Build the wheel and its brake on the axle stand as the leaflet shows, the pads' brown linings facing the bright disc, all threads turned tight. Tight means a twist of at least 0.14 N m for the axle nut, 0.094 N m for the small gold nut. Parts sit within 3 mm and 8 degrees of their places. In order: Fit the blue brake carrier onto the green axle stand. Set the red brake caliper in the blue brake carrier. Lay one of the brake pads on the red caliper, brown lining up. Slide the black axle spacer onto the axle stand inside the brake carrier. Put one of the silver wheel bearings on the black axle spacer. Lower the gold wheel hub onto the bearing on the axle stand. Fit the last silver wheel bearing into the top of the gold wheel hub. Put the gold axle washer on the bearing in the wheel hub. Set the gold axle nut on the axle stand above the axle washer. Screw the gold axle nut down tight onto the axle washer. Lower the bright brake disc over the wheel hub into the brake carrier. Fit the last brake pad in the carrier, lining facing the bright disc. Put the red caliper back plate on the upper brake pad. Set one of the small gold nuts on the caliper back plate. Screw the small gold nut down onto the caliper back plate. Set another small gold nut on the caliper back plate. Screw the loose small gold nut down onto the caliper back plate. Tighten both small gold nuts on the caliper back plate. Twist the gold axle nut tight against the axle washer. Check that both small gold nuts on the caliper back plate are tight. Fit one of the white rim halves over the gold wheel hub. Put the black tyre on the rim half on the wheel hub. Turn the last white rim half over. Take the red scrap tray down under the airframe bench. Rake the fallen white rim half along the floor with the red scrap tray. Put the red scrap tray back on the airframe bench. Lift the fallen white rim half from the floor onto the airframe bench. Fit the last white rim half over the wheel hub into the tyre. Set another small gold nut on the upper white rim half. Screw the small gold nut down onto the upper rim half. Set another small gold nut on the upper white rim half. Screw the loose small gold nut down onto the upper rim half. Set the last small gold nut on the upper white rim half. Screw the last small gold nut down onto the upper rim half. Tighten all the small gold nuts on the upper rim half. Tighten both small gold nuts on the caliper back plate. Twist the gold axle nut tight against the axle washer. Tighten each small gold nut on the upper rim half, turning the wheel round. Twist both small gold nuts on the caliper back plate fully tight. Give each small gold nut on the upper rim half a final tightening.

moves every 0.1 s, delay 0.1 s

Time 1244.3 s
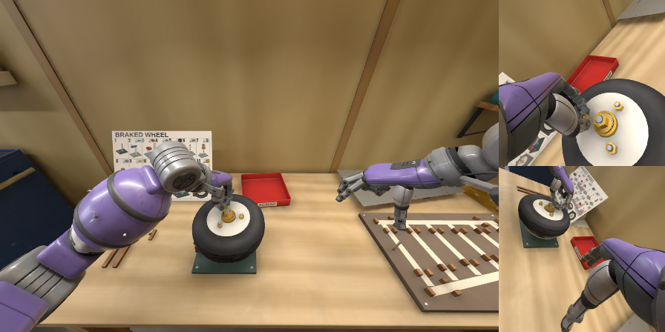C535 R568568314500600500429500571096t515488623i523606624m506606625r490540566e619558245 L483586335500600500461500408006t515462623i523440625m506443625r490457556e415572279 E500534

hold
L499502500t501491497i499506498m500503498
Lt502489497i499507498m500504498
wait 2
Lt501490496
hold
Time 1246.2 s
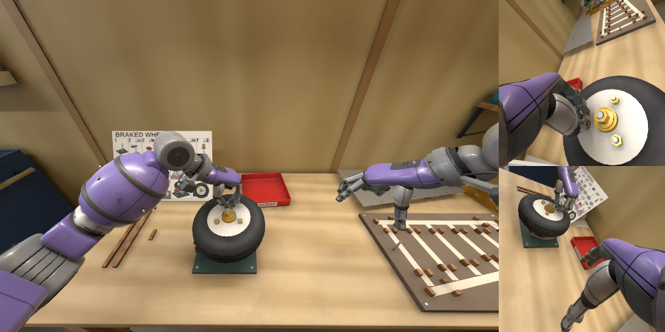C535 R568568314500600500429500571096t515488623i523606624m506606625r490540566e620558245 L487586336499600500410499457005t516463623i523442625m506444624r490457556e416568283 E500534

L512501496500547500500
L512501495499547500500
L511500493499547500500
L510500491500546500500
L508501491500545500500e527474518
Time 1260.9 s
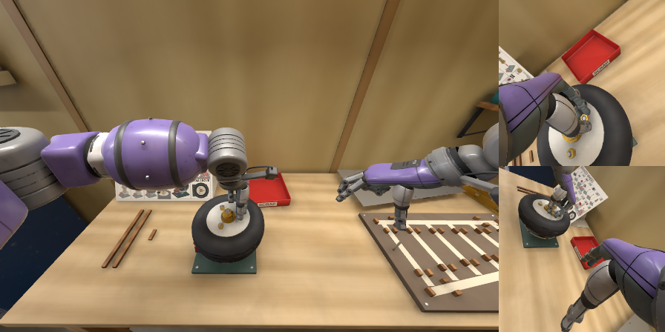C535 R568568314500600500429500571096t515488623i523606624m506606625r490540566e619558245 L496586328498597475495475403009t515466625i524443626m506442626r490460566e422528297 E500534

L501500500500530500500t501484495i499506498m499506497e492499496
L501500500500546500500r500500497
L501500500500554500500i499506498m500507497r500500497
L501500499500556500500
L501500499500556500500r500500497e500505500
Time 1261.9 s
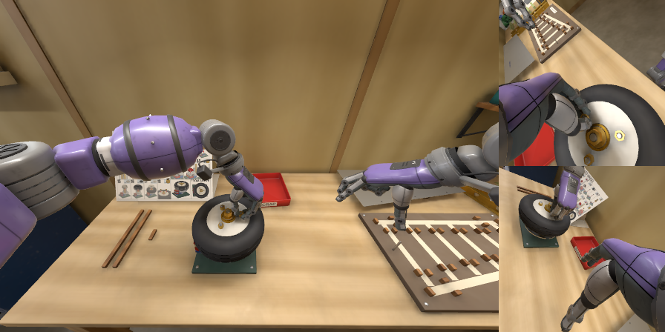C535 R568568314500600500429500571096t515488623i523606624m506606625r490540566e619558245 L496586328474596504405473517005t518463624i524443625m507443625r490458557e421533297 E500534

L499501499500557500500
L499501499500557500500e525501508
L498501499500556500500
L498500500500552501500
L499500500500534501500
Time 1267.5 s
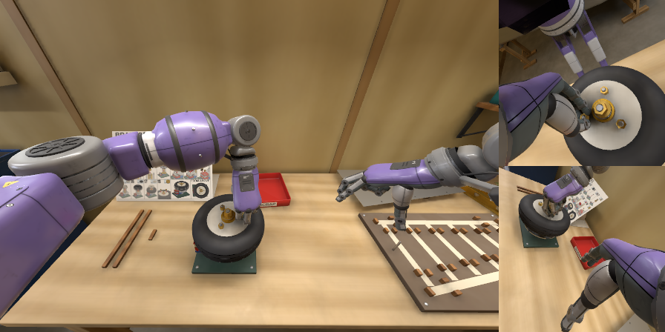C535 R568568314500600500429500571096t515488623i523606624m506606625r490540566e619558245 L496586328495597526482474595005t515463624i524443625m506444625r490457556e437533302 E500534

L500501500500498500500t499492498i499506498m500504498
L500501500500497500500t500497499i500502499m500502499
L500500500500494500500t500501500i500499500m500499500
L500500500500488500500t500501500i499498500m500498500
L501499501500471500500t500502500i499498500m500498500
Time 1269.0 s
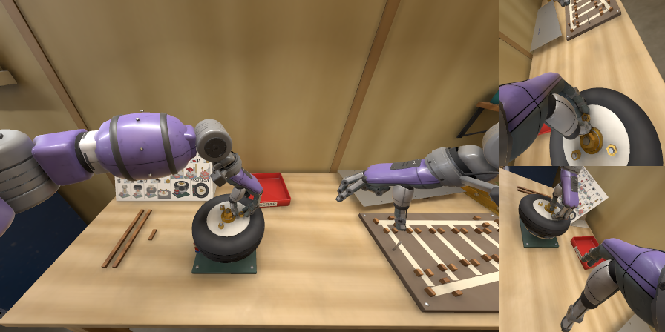C535 R568568314500600500429500571096t515488623i523606624m506606625r490540566e620558245 L496585328476596489413473458016t515468624i524437626m506438625r490459560e418527295 E500534

L499502501500443499500r500500504e508493503
L499502501500443500500
L499502500501446500500
L500502500501465500500
L499501500500486500500
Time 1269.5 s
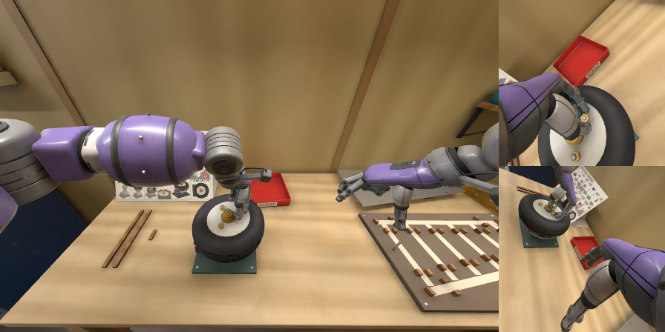C535 R568568314500600500429500571096t515488623i523606624m506606625r490540566e619558245 L496586328497597475489474404016t515469624i524438625m506438625r490460566e422525297 E500534

L499501500
Li500498500
Lt500499500i500502500m500503500
L500501500500501500500t500497501i500504501m500505500
L500501500500503500500m500505500
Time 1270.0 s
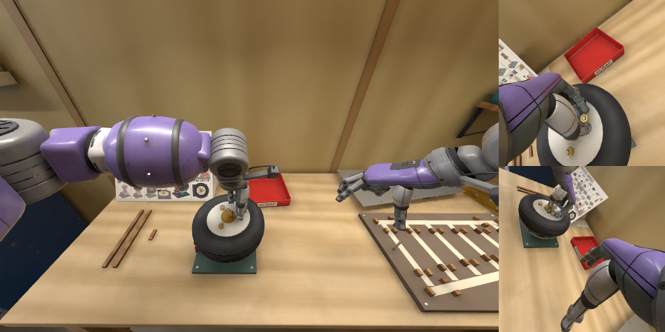C535 R568568314500600500429500571096t515488623i523606624m506606625r490540566e619558245 L496586328500597475501475403015t515469624i524439625m506438625r490460566e423525297 E500534

L500501500500504500500t500496500i500505500m500505500
L500501499499505500500t500494500m500506500
L501501499499508500500t500496499m500502499e498497499
L501501499500515500500t501490497i499505498m500503497r500500498
L501501499500531500500t501486494i498507497m500505496r500500497
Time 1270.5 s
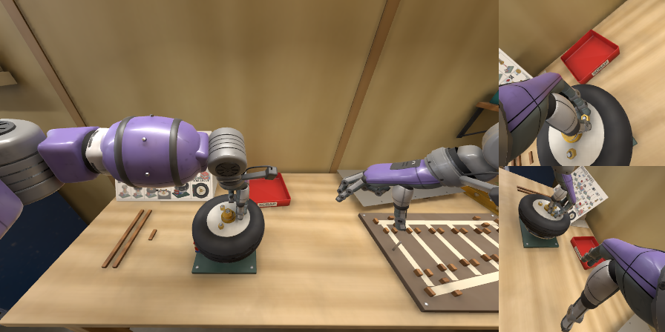C535 R568568314500600500429500571096t515488623i523606624m506606625r490540566e619558245 L496586328498597474493474404007t515466625i524443626m506444626r490460566e422525297 E500534

L502501499499546500500t501485495i498507497m499506497r500500497
L501500499499553500500i498508497m499507497r500500497e489504495
L501500499500555500500r500500497
L501500499500556500500r500500497
L501501499500557500500
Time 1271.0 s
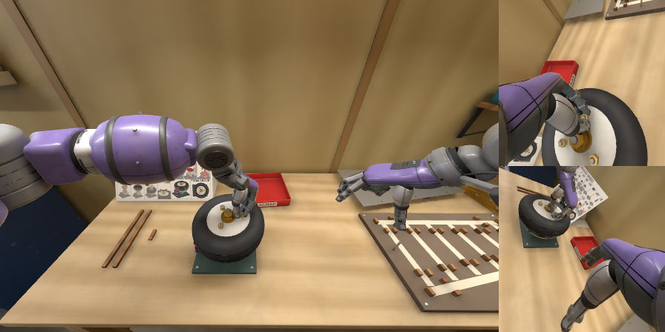C535 R568568314500600500429500571096t515488623i523606624m506606625r490540566e619558245 L496586328480596482428473435005t515463624i524444625m506444625r490460561e418526295 E500534

L500501499500556500500r500499497e510509505
L500501499500556500500
L500501499500556500500
L499501499500556500500i498509497r500499499e522507509
L499501499500557500500
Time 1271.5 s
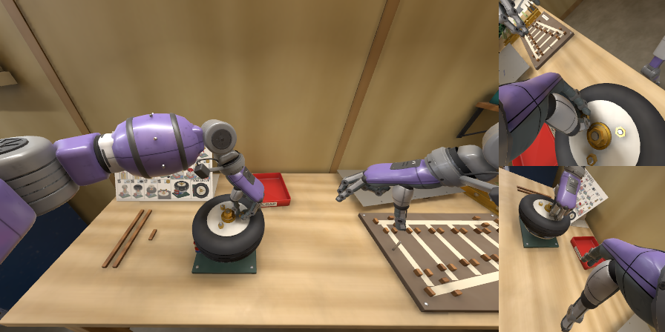C535 R568568314500600500429500571096t515488623i523606624m506606625r490540566e619558245 L496586328475596507407474526004t516462624i524444626m506444625r490459557e423532298 E500534

L498501499500556500500
L498501499500557501500t500488496r499499499e526499508
L498501500500554501500
L499501500500534501500
hold
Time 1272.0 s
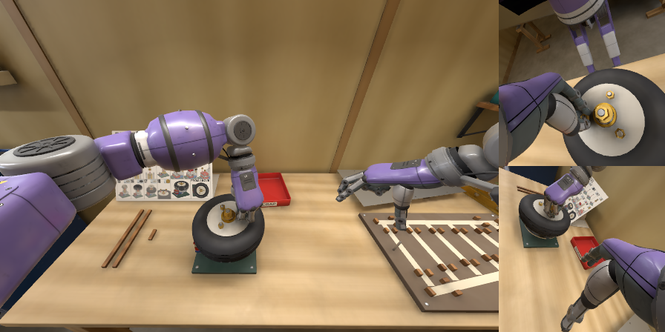C535 R568568314500600500429500571096t515488623i523606624m506606625r490540566e619558245 L496586328492597525471474592004t515463624i524444626m506444625r489457556e435532301 E500534

hold
hold
L500500501500499501500t500491497i498506498m500505498
L500500501500497501500t500497499i499502499m500502499
L500500501501493500500t500501500i500499500m500499500
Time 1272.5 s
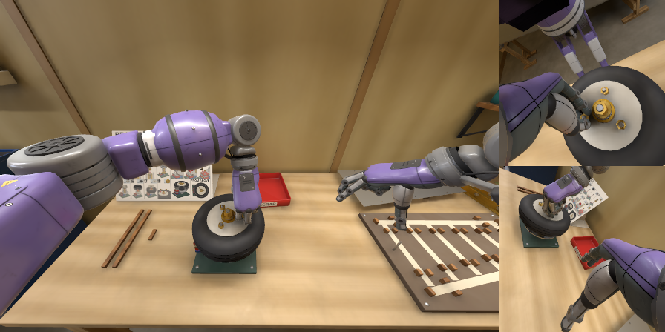C535 R568567314500600500429500571096t515488623i523606624m506606625r490540566e619558245 L496586328495597525482474595004t515463624i524444626m506444625r489457556e437532302 E500534

L500500501501487500500t500501500i500499500m500499500
L501500501500471500500t500502500i500499500m500498500e488498497
L501499501500454500500t500503500i500498500m500498500
L501498502500445500500t500505500i500494500m500495500r500501502
L501498502500443499500t500503500i499494499r500501505e474496491
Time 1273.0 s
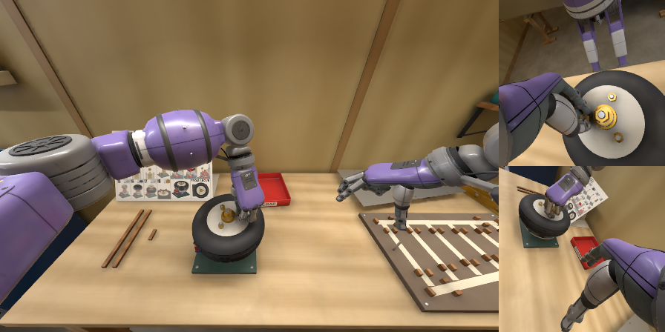C535 R568568314500600500429500571096t515488623i523606624m506606625r490540566e619558245 L496586328485596522446473580010t515466624i525441626m506441626r489457556e432532300 E500534

L501498502501443499500r501502506
L501498501501444500500i500499500m501500500r501502506
L500500501500442500500i500501500r500501505
L500500502500442499500t500501500e485487493
L499501501500443499500r500500502
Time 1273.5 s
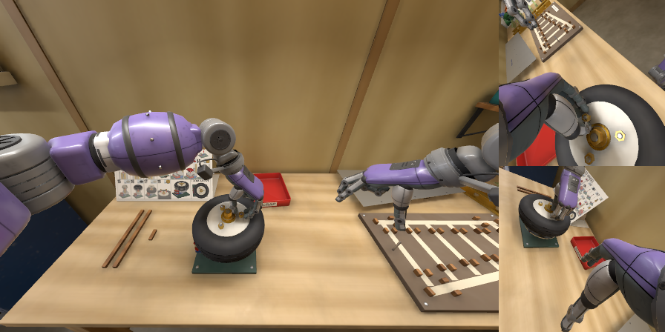C535 R568568314500600500429500571096t515488623i523606624m506606625r490540566e619558245 L496585328473596499404473495017t515469624i524436625m506437626r490460564e420529296 E500534

L499501501500443499500
L499501501500443500500
L499502501500443500500e507492503
L499502501500443500500
L499502501501446499500e514495506
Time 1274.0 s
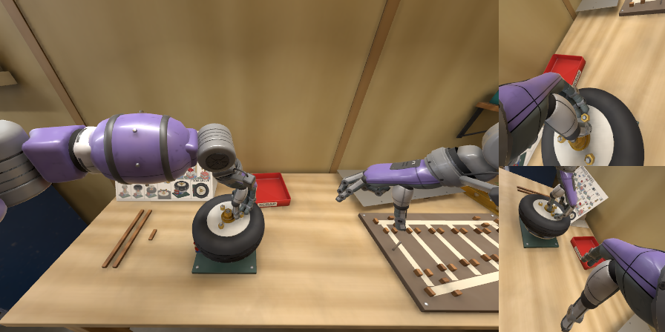C535 R568568314500600500429500571096t515488623i523606624m506606625r490540566e619558245 L496586328487596477453474416018t515470624i524437625m507437626r490460566e419524295 E500534

L500502500501466500500
L499501500500485500500
hold
Li500499501m500499500
L500501500500501500500t500498500i500501501m500501500
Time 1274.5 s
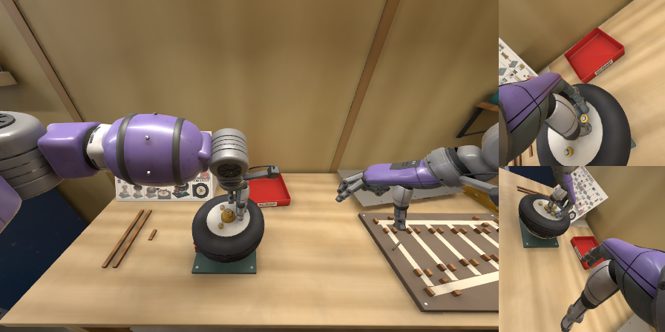C535 R568568314500600500429500571096t515488623i523606624m506606625r490540566e619558245 L496586328500597475502475403017t515470624i524438625m507438626r490460566e423523297 E500534

L500501500500502500500t500496501i500503501
L500501500499503500500t500496500i500504500
L500501499499504500500t500495500i500505500
L501501500500506500500t500499500i500505500
L501501500500509500500t500497499i500501499m500502499
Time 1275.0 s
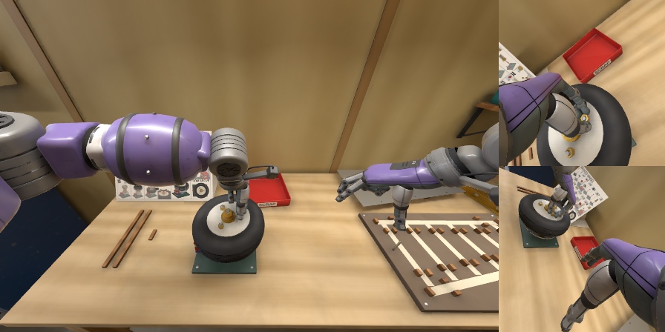C535 R568568314500600500429500571096t515488623i523606624m506606625r490540566e619558245 L496586328499597474498474403011t515466625i524442626m507439626r490460566e423523297 E500534

L500501500500514500500t501491497i499503498m500504498r500500499
L501501499500530500500t502485495i499505498m499506498r500500497
L501501499500545500500t501485495i499506498m499505498e489502495
L501501500499554500500i499507497m500505498r500500497
L501501500499556500500m500505498r500500497
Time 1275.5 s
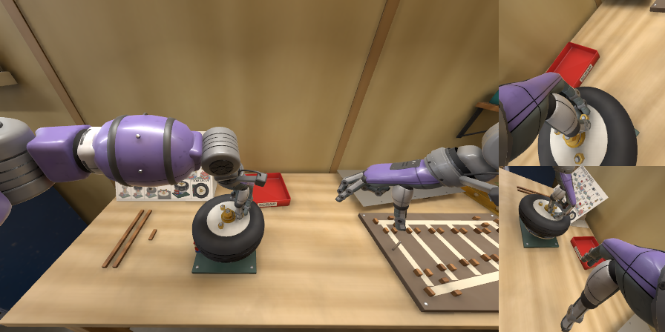C535 R568568314500600500429500571096t515488623i523606624m506606625r490540566e619558245 L496586328488597477458474413007t515464624i524443625m506442624r490460563e419524296 E500534

L501501499500556500500
L501501499500557500500i498507498r500500497
L500501499499557500500e510510505
L500501499499557500500r500499497
L500501498499556500500
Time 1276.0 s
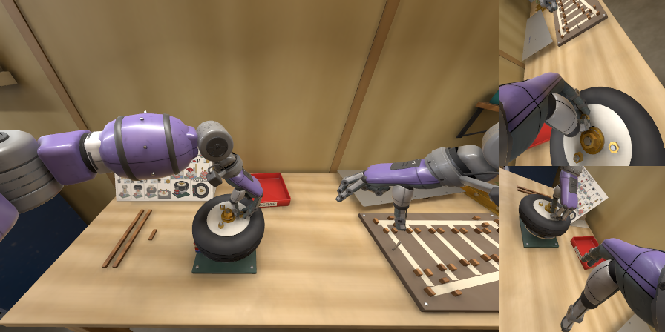C535 R568568314500600500429500571096t515488623i523606624m506606625r490540566e619558245 L496586328474596497404473488006t515463624i524442625m506442624r490460559e420529296 E500534

L499502498499555500500e522507509
L499502499499555500500t501489497i498509497r500499499
L498502499500557501500
L498502499500556501500e525501507
L498502499499552501500r500499499
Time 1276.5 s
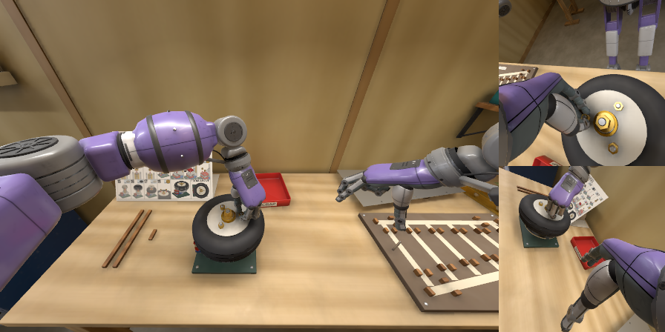C535 R568568314500600500429500571096t515488623i523606624m506606625r490540566e619558245 L496586328484596521439474574005t514462624i524442626m506443624r490458557e431532300 E500534

L498502500499534501500
L499502500
hold
hold
L499502500500499501500t501495498i499505498m500502499
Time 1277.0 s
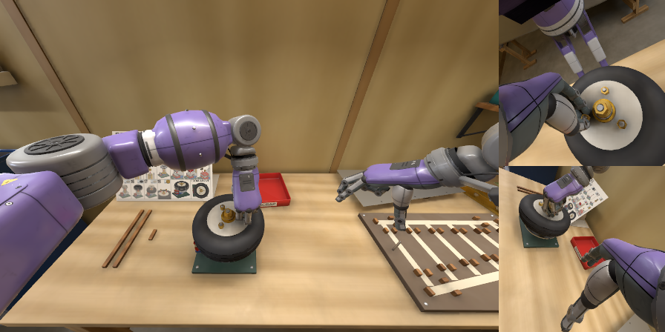C535 R568568314500600500429500571096t515488623i523606624m506606625r490540566e619558245 L496586328495597526482474595005t514462624i523442626m506443624r490457556e437532302 E500534

L499502501500497500500t501500500i500499500m500501500
L499501501500493500500t500501500m500499500
L500501501500487500500t500501500i500498500m500498500
L501500501500471501500t500502500i500498500m500497500e490498498
L501499501500453501500t500502500i500497500m500497500
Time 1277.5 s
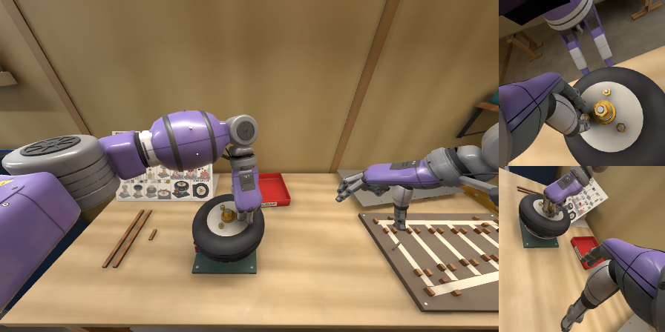C535 R568568314500600500429500571096t515488623i523606624m506606625r490540566e619558245 L496586328492596525469474591009t514465624i524441625m506441624r490457556e436532301 E500534

L501498501500444500500t500503500i500496500m500497500
L501498501500444499500t500502500e475495492
L501498501500444499500t501502500r500501502
L501499501500443500500m500500501r500501505
L500500502500443500500t501501500i500501500r500503506e480489491
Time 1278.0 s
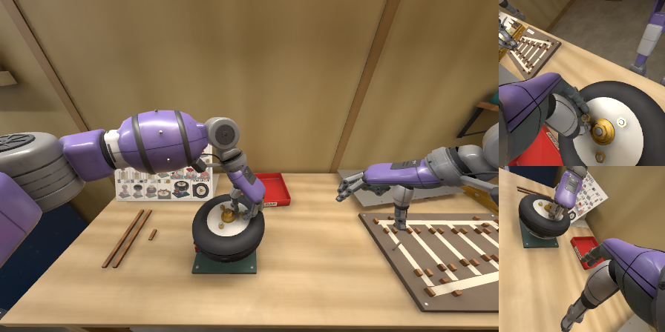C535 R568568314500600500429500571096t515488623i523606624m506606625r490540566e619558245 L496585328474596507407473524016t514468624i524436625m506438624r490458557e424530298 E500534

L500500502500443499500m500500501r500502506
L499500502500443499500t500501500r500501505
L499501501500443500500e496487497
L499501501500443500500
L500501501501443500500r500500501
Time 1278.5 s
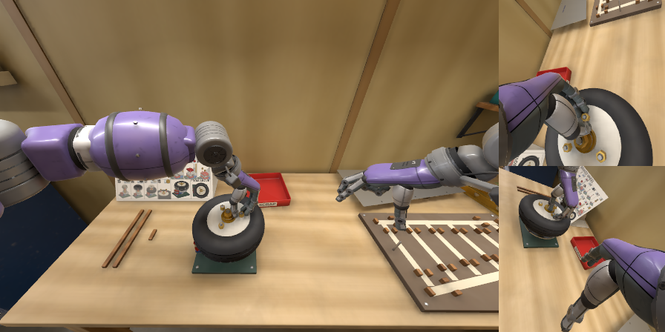C535 R568568314500600500429500571096t515488623i523606624m506606625r490540566e619558245 L496586328480596482431473433017t515469624i523437625m506438625r490460565e418524295 E500534

L499503501501443500500e511494505
L499502501501447500500
L499502500500465500500
hold
Li501498501
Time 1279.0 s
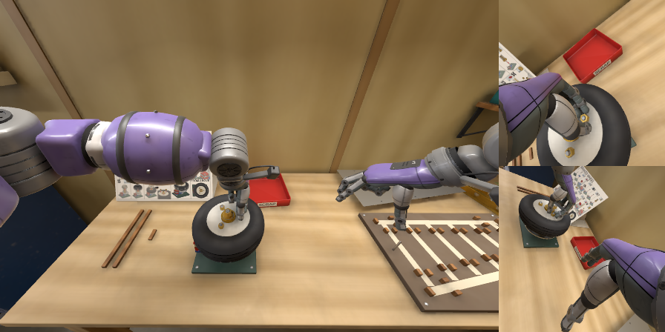C535 R568568314500600500429500571096t515488623i523606624m506606625r490540566e619558245 L496586328500597475501475403016t515469624i523439625m506438625r490460566e423521297 E500534

L499501500500500500500
Li501497501
hold
Lt500498500i500501500m500503500
L500501500499502500500t500496500i500504500m500505500
L500501500499503500500i500504500m500505500
L500501499500504500500t500496500i500505500m500505500
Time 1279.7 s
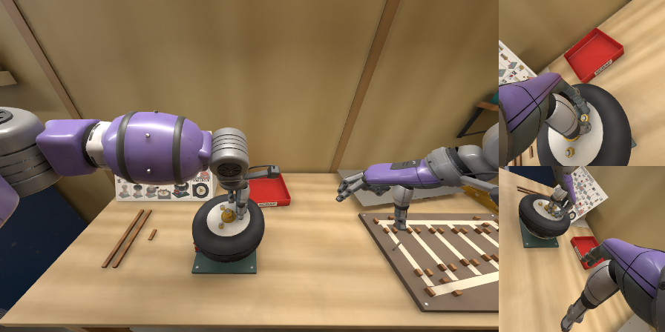C535 R568568314500600500429500571096t515488623i523606624m506606625r490540566e619558245 L496586328499597474500474403010t515466624i524441625m506441626r490460566e423521297 E500534

L501501499500505500500t500496500i500499500m500505500
L501501499500509500500t501500500i499501500m500501500
L501501499500514500500t501495499i499504499m500503498r500500499e496499498
L501501499499530500500t501490497i499507498m500505497r500500497
L502501499499546500500t501487495i499508497m500507496
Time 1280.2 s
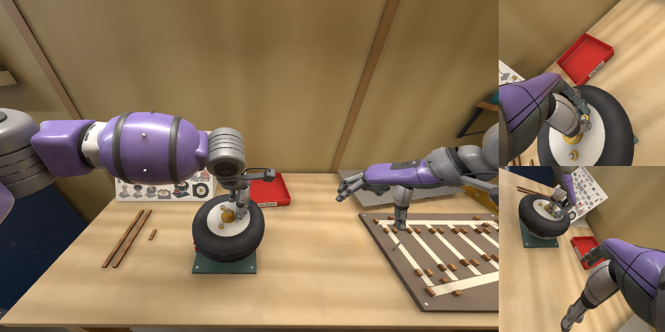C535 R568568314500600500429500571096t515488623i523606624m506606625r490540566e619558245 L496586328495597475483475405006t516464624i524443626m506444626r490460565e422522297 E500534

L501501499499554500500t501489496i498506498m500506497r500500497e488505495
L501501499500555500500t501488496i498506498m500507497r500500497
L501501499500557500500
L500501499500555499500m500507496r500500497
L500501498499556500500
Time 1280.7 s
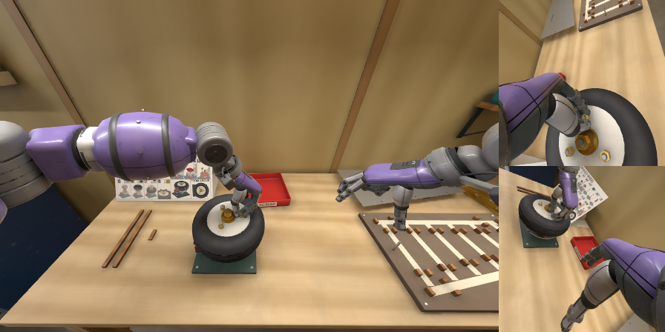C535 R568568314500600500429500571096t515488623i523606624m506606625r490540566e619558245 L496586328476596490412474460005t516463624i524444625m506444626r490460560e418525295 E500534

L500501498500557500500r500499497e514510507
L500501498500556500500
L499501499500556500500
L498501499499557501500t500490496m499507496r500499499e525506509
L498501499500557501500
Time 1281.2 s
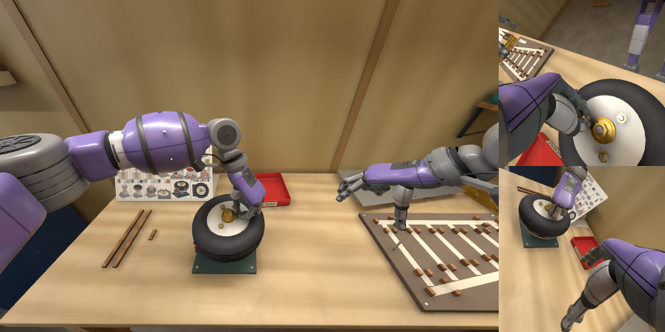C535 R568568314500600500429500571096t515488623i523606624m506606625r490540566e619558245 L496586328479597515419474553004t516463624i524444625m507444626r490459557e425531298 E500534

L498501499500556501500e526500507
L498501500500552501500r500499499
L499501500500534501500
L499501500500513501500
hold
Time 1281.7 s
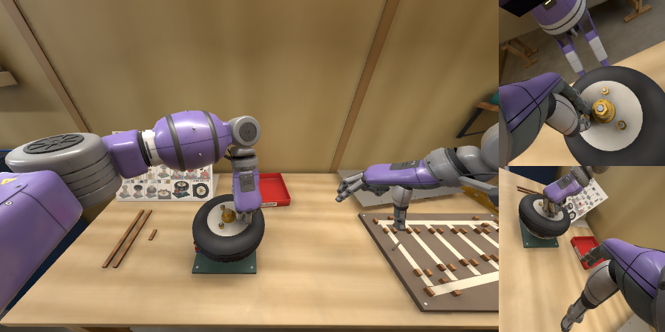C535 R568568314500600500429500571096t515488623i523606624m506606625r490540566e619558245 L496587328495597525482474595004t516463623i524444625m506444626r490457556e437532302 E500534

hold
L500500501500498500500t500492497i499504498m500505497
L500500501500496500500t500497499i500502499m500502499
L500500501501493500500t500501500i500499500m500499500
L500500501501488501500t500501500i500499500m500499500
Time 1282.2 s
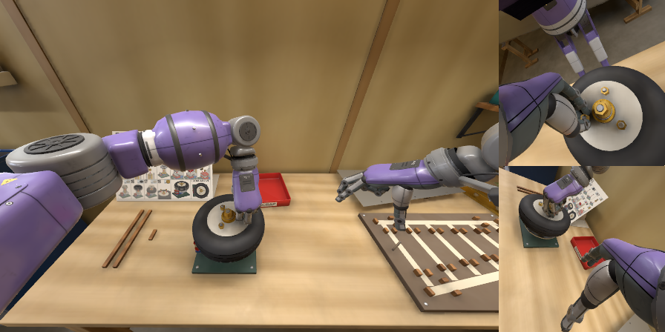C535 R568568314500600500429500571096t515488623i523606624m506606625r490540566e619558245 L496587328494597525479474594005t516464623i524443625m506444626r490457556e437532302 E500534

L501499501500471500500t500502500i499498500m500498500e489497498
L501499501500454500500t500503500i499498500m500498500
L501498502500445500500t500503500i500497500m500497500
L501498502501444500500t500501500m500497500e475495492
L501498502500444500500i500498500m500499500
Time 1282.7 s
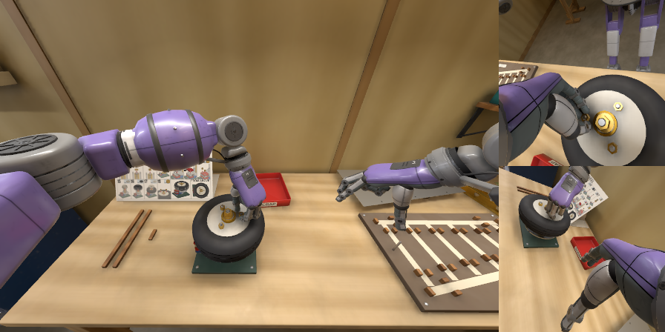C535 R568568314500600500429500571096t515488623i523606624m506606625r490540566e619558245 L496586328479596516424473559013t515467623i524439625m506440626r490457556e430531300 E500534

L500498501500444499500i500499500e476489490
L500500501500443499500i500501500
L500500502501444499500i500501500r500500501
L500501502500443500500i500499500m500498499r500501503e491487495
L500500501500443500500t500501501r500502506
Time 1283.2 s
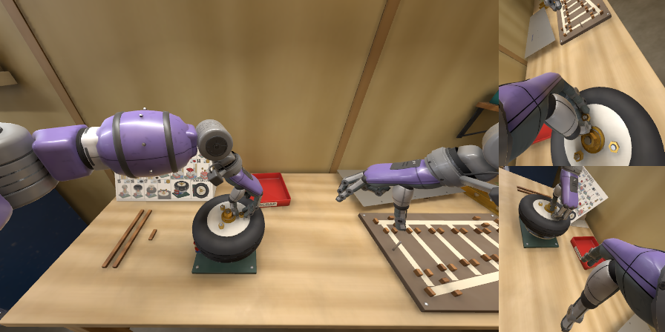C535 R568568314500600500429500571096t515488623i523606624m506606625r490540566e619558245 L496586328475596492409474467013t515467623i524439625m506439626r490457556e419526296 E500534

L499501501500442500500t500502501r500502506
L499501501500443499500r500501506e507489502
L498503501500442499500
L499502501501447500500t500501500r500500503
L499502500501465500500
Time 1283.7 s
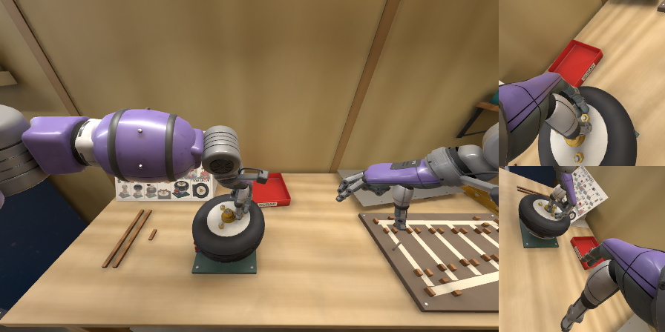C535 R568568314500600500429500571096t515488623i523606624m506606625r490540566e619558245 L496586328495597475481474405016t515468624i524438625m506437625r490460565e421520296 E500534

L500502500500486500500
hold
Li500498501
Lt500497500i500500501m501502500
L500501499500502500500t500495500i500503500m501504500
L499501499499503500500i500504500m500504500
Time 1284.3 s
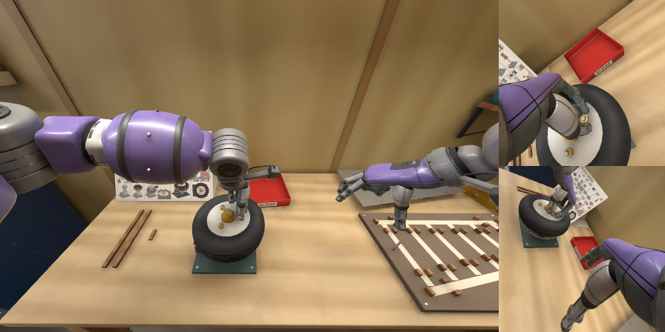C535 R568568314500600500429500571096t515488623i523606624m506606625r490540566e619558245 L496586328500597475501475403015t515469624i523439625m506437625r490460566e424520297 E500534

L500501499499504500500t500496500i500504500m500505500
L500501500500505500500t500501500i500504500m500505500
L500501500500509500500t500498499i500500499m500501499
L500501499499515500500t500491497i499502499m499502498r500500499e496498498
L501501499499530500500t501485495i499504498m499504497r500500497
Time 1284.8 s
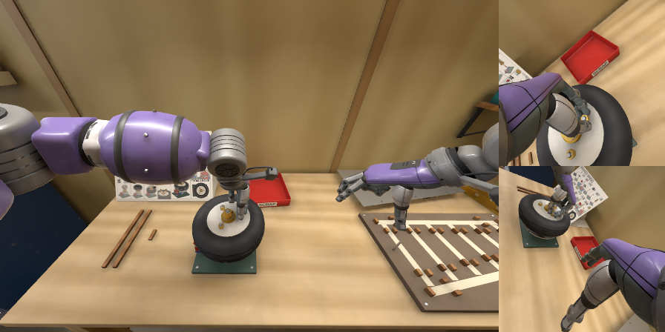C535 R568568314500600500429500571096t515488623i523606624m506606625r490540566e619558245 L496586328498597475493475404008t516466625i524443625m507442626r490460566e423520297 E500534

L502501499500545500500i499506498m500505497
L501501499500553500500m500506498r500500497
L501501499500556500500t500488496r500500497e492508497
L501501499500556500500
L501501499500557500500m500506497r500500497
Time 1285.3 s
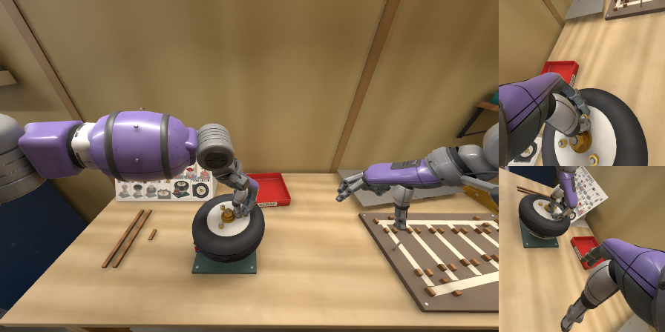C535 R568568314500600500429500571096t515488623i523606624m506606625r490540566e620558245 L496586328480596483428474436006t516463624i524443625m506442625r490460562e418522295 E500534

L500501499499557500500
L500502499499557500500t499494499i499504499m500505498r500499497e514512507
L500502498499557500500t498498499i499503499m500503498r500499499
L499502498500557500500
L498502499499555500500e523507508
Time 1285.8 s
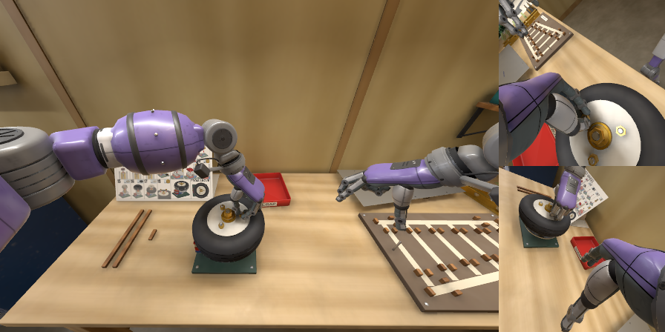C535 R568568314500600500429500571096t515488623i523606624m506606625r490540566e619558245 L496586328475596508408473527005t516462624i524443625m506442625r490459558e424528298 E500534

L498502499499557500500i500502499m500503499r500500502
L498501500499557501500
L499501500500552501500e524499506
L499501500500534501500
L499501500500514500500
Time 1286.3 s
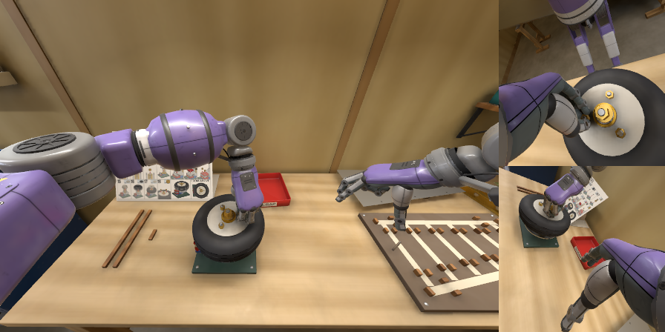C535 R568568314500600500429500571096t515488623i523606624m506606625r490540566e619558245 L496587328492597525471474592006t515463623i524443625m507442625r490459560e436531301 E500534

Li499503499
Lm500502499
L500501501500499501500t499497499
L500501501500498501500t500499500i500501500m500501500
L500501501500496501500t500501500i500499500m500499500
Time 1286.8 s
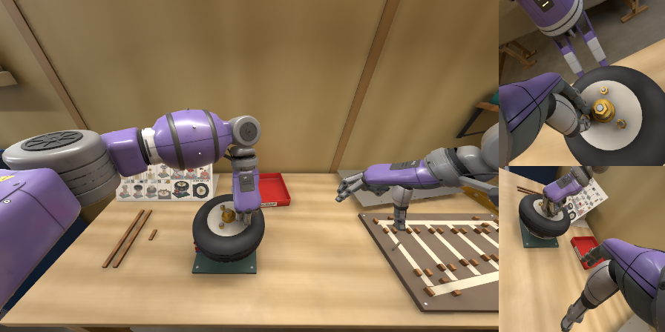C535 R568568314500600500429500571096t515488623i523606624m506606625r490540566e619558245 L496587328496597526482474595006t515463623i524443625m507442625r490459560e437531302 E500534

L500501501500493500500t500501500i500499500
L500501501500487500500t500502500i500498500m500498500
L501499501500471500500i500498500m500498500
L502498501500454500500e480497495
L501498501500446500500i500498500
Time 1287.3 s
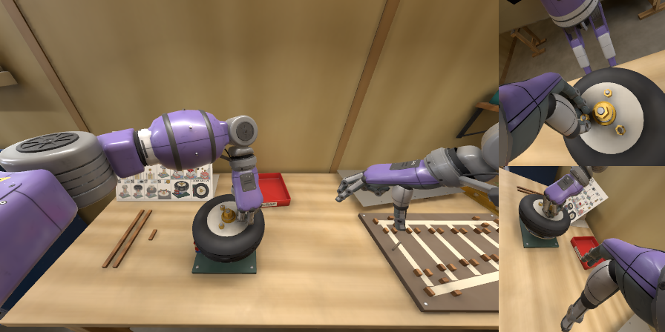C535 R568568314500600500429500571096t515488623i523606624m506606625r490540566e619558245 L496587328489596524461474588011t515465624i524441625m507439625r490459560e434531301 E500534

L501498501500443500500
L501498502500444500500e476492491
L501499502500443499500t500501500m500499500r500500502
L500499502501443499500t500502500i500499500r500501504
L499500501500443500500t500503501r500501504e485484492
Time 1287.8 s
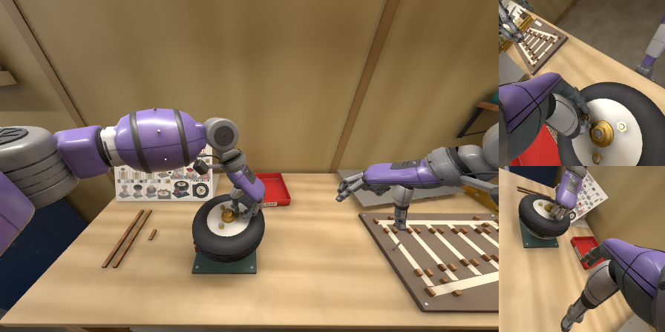C535 R568568314500600500429500571096t515488623i523606624m506606625r490540566e619558245 L496585328474596504405473515012t515466623i524439625m507439625r490459560e423527297 E500534

L499500501500443500500m500499501r500501503
L500501501500443499500r500500502
L500502501500443499500
L499502501500443500500r500500501e507489502
L498502501500442500500
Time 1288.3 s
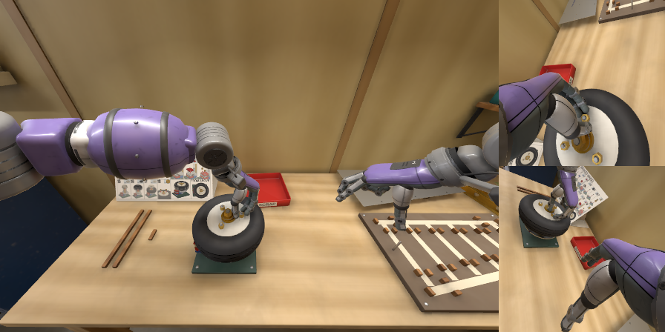C535 R568568314500600500429500571096t515488623i523606624m506606625r490540566e619558245 L496586328483596480437474427017t515469624i524438625m507437626r490460565e419521295 E500534

L499502501501446500500
L499502500501466500500i500499501
L500502500500487500500
Le503498501
hold
